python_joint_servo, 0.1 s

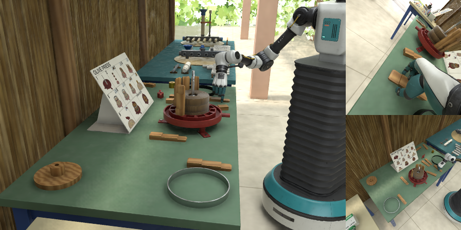R joints 12 35 100 57 -76 -34, 477 -339 16, 0 0 -100, 76 65 0, 27, tips 15 18 124, 15 76 125, 7 44 74, -10 40 66, -22 39 59. Torso joints 303. Base. Camera 1713 801 560, -58 -73 -36, -79 62 0
arm.servo_j([0.214, 0.613, 1.753, 0.989, -1.324, -0.591])
arm.gripper.move(0.027)
arm.move_thumb(0.015, 0.018, 0.124)
arm.move_index(0.015, 0.076, 0.125)
arm.move_middle(0.007, 0.044, 0.074)
arm.move_ring(-0.010, 0.040, 0.066)
arm.move_little(-0.022, 0.039, 0.059)
torso.move(0.303)
base.move(0.000, 0.000, 0.000)

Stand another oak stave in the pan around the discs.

arm.servo_j([0.214, 0.614, 1.754, 0.988, -1.324, -0.590])
arm.gripper.move(0.020)
arm.move_thumb(0.015, 0.023, 0.124)
arm.move_index(0.015, 0.071, 0.125)
arm.move_middle(0.007, 0.043, 0.073)
arm.move_ring(-0.010, 0.040, 0.065)
arm.move_little(-0.021, 0.039, 0.059)
